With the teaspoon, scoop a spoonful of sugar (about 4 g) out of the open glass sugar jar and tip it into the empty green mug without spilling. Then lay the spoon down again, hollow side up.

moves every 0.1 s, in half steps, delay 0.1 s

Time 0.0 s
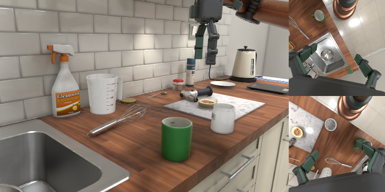C514 R547521436500600500503500400138e605475498 L489477345500600500503500400138e550428281

hold
R500506500e496514502 L500506500e484528491
R500520500e490538502 L500522500e462572483
R498540499e485566502 L498542499e443616477
R498556499e482584503 L497558497e436642479
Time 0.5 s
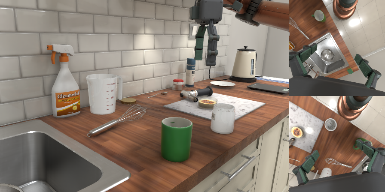C514 R547522436500600500503500400138e604476498 L490479345500600500503500400138e548431280

R498560499e482590503 L497562497e440648487
R502554501e482588503 L500554497e447638496
R503538500e482574500 L504536498e458610503
Re484550500 Le472568508
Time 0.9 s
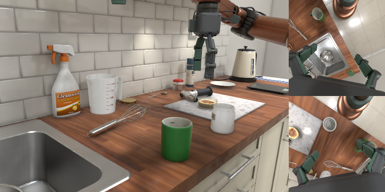C514 R546531436500600500503500400138e602490498 L489488345500600500503500400138e539453277

hold
hold
hold
hold
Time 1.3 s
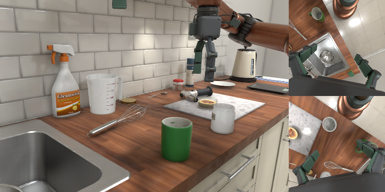C514 R547533436500600500503500400138e600496499 L490489345500600500503500400138e536462278

hold
hold
R502498501500506500460e506490500
R500500506500512500460e518472500
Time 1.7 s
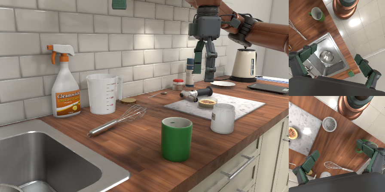C514 R547533436500600500503500400138e600496499 L490490345500600500503500400138e535462278

R497500513500526497460e534446501
R494500522500540497460e545428497
R489502533500556497460e545438497
R486502543498570496460
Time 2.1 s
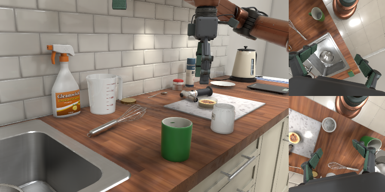C514 R546533439501600500488500401111e604490498 L490490345500600500503500400138e535462278

R482506551498580496460
R481506555497588495460
R480508559497590495460e520514504
R481508561497590495460e524514505
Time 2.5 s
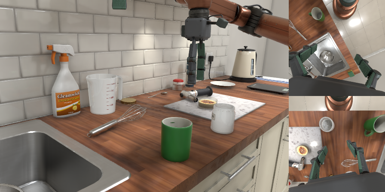C514 R543534447503600497447499415075e609487499 L489490345500600500503500400138e535462278

R482508564497590495460e523522507
R480508562495590496466e520530507
R479510564495592496500e523524507
R477510565497592497500e524516505
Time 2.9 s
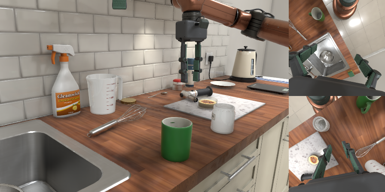C514 R540535457504600492413499451039e612491500 L490490345500600500503500400138e535462278

R479510564496592499500e524522505
R479510564496590499500
R479512567494590500500
R478512568494590500500
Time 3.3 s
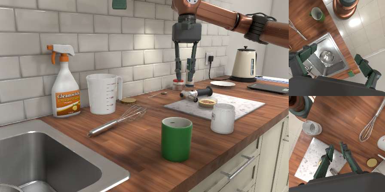C514 R537537467500599488400500499027e616495501 L490490345500600500503500400138e535462278

R479512567494590500500
R477512565496592502500
R477512565496592502500
R476514567496592505500
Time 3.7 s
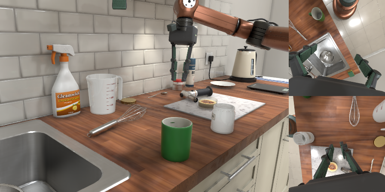C514 R533539478493599486412500548027e619500501 L490490345500600500503500400138e535462278

R478514568496590505500
R478514568498590506500
R478512568498590506500
R476512567499592507500
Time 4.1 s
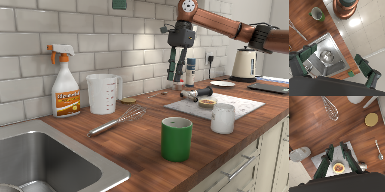C514 R530541489485598489446501584027e622504502 L490490345500600500503500400138e535462278

R478512568499592507500
R478514568500592506500
R479516567500592506500
R479514567502592507500
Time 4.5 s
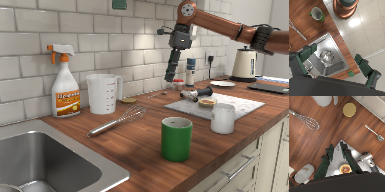C514 R526544500478598498493500600027e623505502 L490490345500600500503500400138e535462278

R479516567502590507500
R479516567503590508500
R478516568505592507500
R479516567505592507500
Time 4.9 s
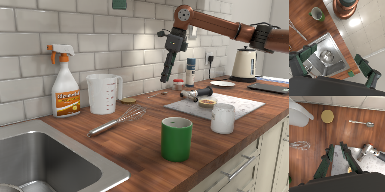C514 R523546510477597510542500591027e623504502 L490490345500600500503500400138e535462278

R479516567505592507500
R480516565506590505500e460464494
R482516564506590505500e448464492
R482516564507588504500e441478491
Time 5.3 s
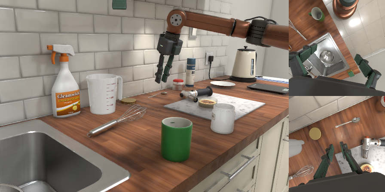C514 R520549521483596523580500560027e618498501 L490490345500600500503500400138e535462278

R483518562507588504500e433500492
R484518561507588504500e424524492
R483520559509588502500
R483522556507590501500
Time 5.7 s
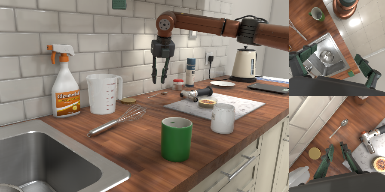C514 R517552531495595531599500515027e608497500 L490490345500600500503500400138e535462278

R481524555508590499500
R481524552508590499500
R483526549508588497500
R486528543508586497500
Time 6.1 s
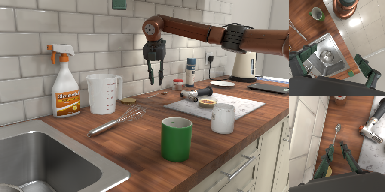C514 R515556541512594533594500466027e592504497 L489490345500600500503500400138e535462278

R488528535507578495500
R490528526505566497500
R496526517505546497500
R498526511504526498500
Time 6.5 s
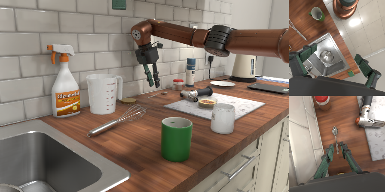C514 R513561547527593526572499431027e574506489 L489490345500600500503500400138e535462278

R499520507
R499514504
hold
R500502500
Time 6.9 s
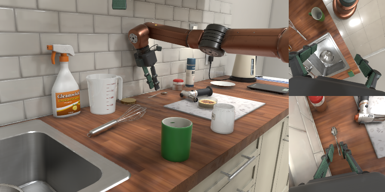C514 R512564548529592526566499425027e567506485 L489490345500600500503500400138e535462278

hold
hold
R500508497500500500494
R501518496
R500536494
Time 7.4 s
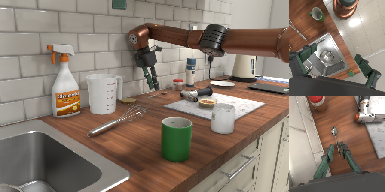C514 R512565548529592526566500425023e568507485 L490490345500600500503500400138e535462278

R501546496
R500544497
R501536498
R500522500
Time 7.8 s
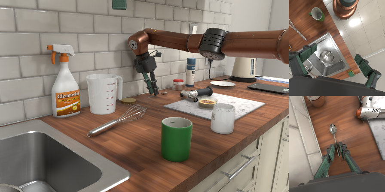C514 R512571547530592526566499425021e568509485 L489490345500600500503500400138e535462278

R501514498
hold
hold
R500508500500500500500
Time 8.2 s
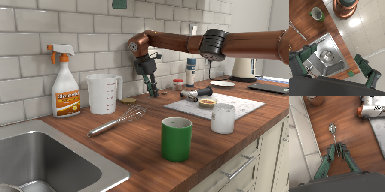C514 R512573547529592526566500425021e568510485 L490490345500600500503500400138e535462278

R500508500500500500490
R500508500500500500490
R500508500500500500490
R500508500500500500481
hold
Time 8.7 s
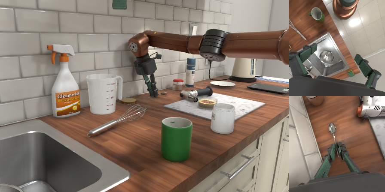C514 R512573547529592526566500425012e568511485 L490490345500600500503500400138e535462278

hold
hold
hold
hold
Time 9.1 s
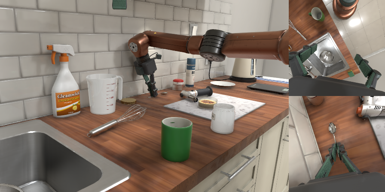C514 R512573547529592526566500425007e568511485 L490490345500600500503500400138e535462278

hold
R501496498
R502484494
R508460478497496503500
R518434458495490506500e571482543
R535418427492482509500e609462561
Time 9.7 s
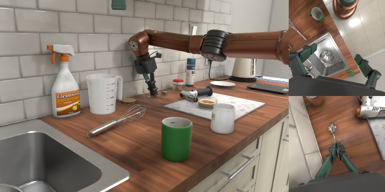C514 R513569545528592526568501426007e573510489 L489490345500600500503500400138e535462278

R550412397488476511500
R563414370482470511500
R572418351478466510500
R573424346478466510500e629378522
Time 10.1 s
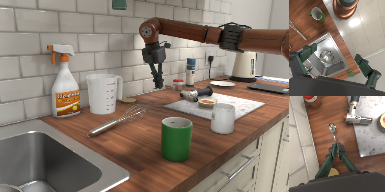C514 R519557531518595525576503435007e589504496 L489490345500600500503500400138e535462278

R572432351478466507500e615334496
R568440352478468507500e597292465
R571446349476468506500e586278435
R575448345475468507500e584296419
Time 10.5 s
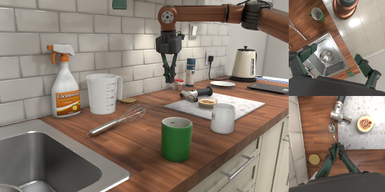C514 R530547508509598519587501452007e609481497 L490490345500600500503500400138e535462278

R581450343475468507500e588334417
R584452343474468509500e591378426
R584454345473466506500
R583456347472464505500
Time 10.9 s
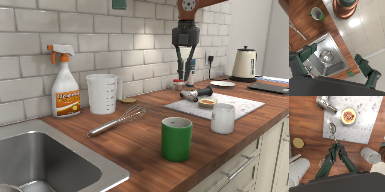C514 R543538480501600507596501471007e626449482 L490490345500600500503500400138e535462278

R582460348473464503500e587476470
R582462348473462503500e583502487
R581468350473462503500e573530508
R579472354473460500500e558536513
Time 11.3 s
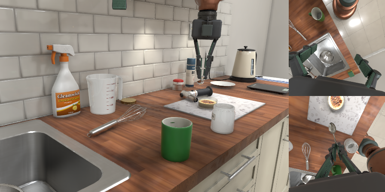C514 R554533459499600495599501487007e636445478 L490490345500600500503500400138e535462278

R577478357473460498500e542532513
R570484368474462496500e526524510
R562492387476464497500e516520509
R549500410479470497500
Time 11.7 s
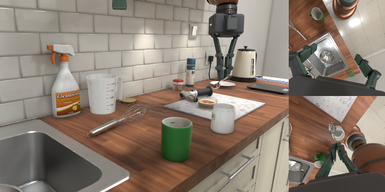C514 R565530437502598482600500508007e644450480 L489490345500600500503500400138e535462278

R535510438486480498500
R520514462
R510512479
R504506490
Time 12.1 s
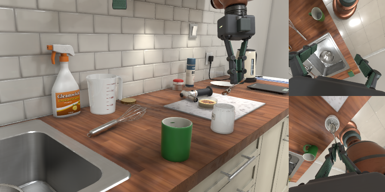C514 R571531427505597475598500519007e645452481 L490490345500600500503500400138e535462278

hold
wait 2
R500500500 L500498500
L501494498
R500500500e496494505 L501490498e502492501
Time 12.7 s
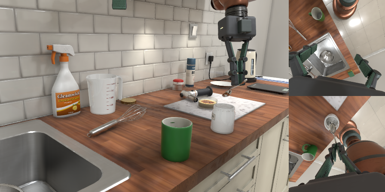C514 R571532426505597475598500519007e645452481 L489490345500600500503500400138e535462278

Re495490506 L501484498e502486501
Re491484508 L500478500e504480501
Re489480509 L501476498e506474502
Re488476511 L501470498e506470502
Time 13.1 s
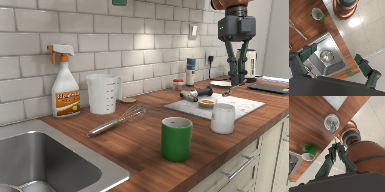C514 R571532426505597475598500519007e644451482 L490487345500600500503500400138e536460278

R500502500e485474511 L501466498e506466502
Re484470512 L500462500e507462504
Re483468514 L502458501e507458504
R501500498e480466514 L500454500e509454505
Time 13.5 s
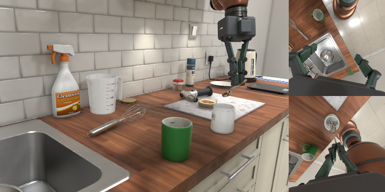C514 R571532427505597475598500519007e641445484 L490481345500600500503500400138e537453279

R501500498e478464516 L500450500e509450505
Re476464516 L501446498e509448505
Re474464517 L501444498e508446507
Re473464519 L501442498e508444507
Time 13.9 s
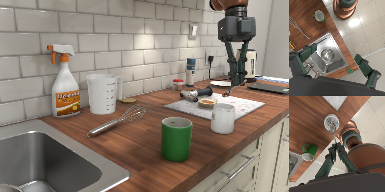C514 R571532426505597475598500519007e638441486 L490475345500600500503500400138e538447280

Re473466519 L500440500e508442507
Re471466518 L500438500e508440507
Re471468518 L500438500e508440507
Re471470518 L500438500e508440507
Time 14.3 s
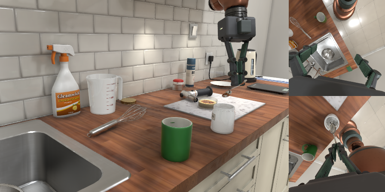C514 R571532426505597475598500519007e634436489 L490465345500600500503500400138e539438281

Re471472518 L501438498e506440505
Re471474518 L501440498e506442505
Re473476516 L501442498e505444504
Re474478515 L500446500e505446504
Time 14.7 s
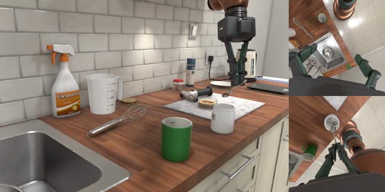C514 R571532426505597475598500519007e629431492 L490455345500600500503500400138e540428282

Re474478515 L498448499e503448503
R501498498e474478515 L498448499e503446503
Re474480515 L500448500e503446500
Re473480513 L501450498e501446498
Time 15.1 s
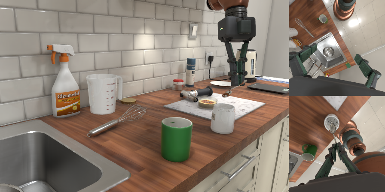C514 R571532426505597475598500519007e625428494 L489447345500600500503500400138e541420283

Re474480512 L501452498e500448497
Re477482512 L501456498e500452497
Re481486510 L500460500e500458497
R500498500e485488508 L500464500e500464500
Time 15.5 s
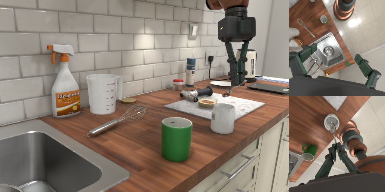C514 R571532426505597475598500519007e621425497 L490439345500600500503500400138e541412283

Re488490505 L500468500e500470500
L501474498e500472503
R501496498 L500478497e502478501
L500484497e502484501
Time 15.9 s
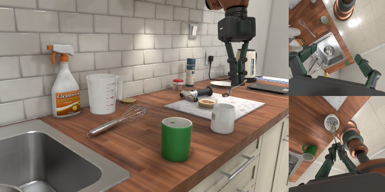C514 R571532427505597475598500519007e618423498 L490434345500600500503500400138e541406282

L501488498e500490500
hold
hold
hold
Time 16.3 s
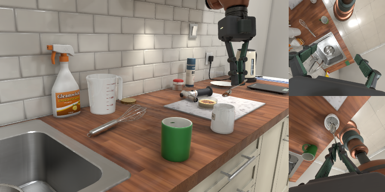C514 R571532426505597475598500519007e618423498 L490432345500600500503500400138e541404282

hold
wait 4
Re506508502
hold
Re507512504
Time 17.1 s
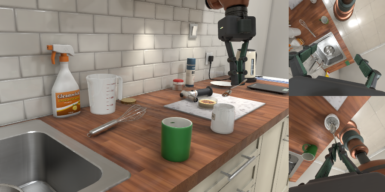C514 R571532426505597475598500519007e618423498 L490432345500600500503500400138e541404282

Re507514504
Re507516504
R500500500e512520505
Re513522506
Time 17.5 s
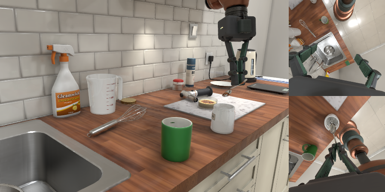C514 R571532426505597475598500519007e619425499 L490432345500600500503500400138e541404282

Re513526506
Re515532508
R501498498500498500500e522548511
Re526562512
